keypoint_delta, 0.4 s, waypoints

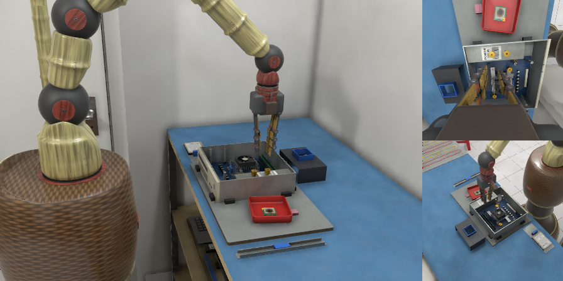R 166 545 1244, 0 100 1, -98 0 -21, 26. Camera 686, 0 39 92, 100 -1 0

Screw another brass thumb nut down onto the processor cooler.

R509522460502499498502500495
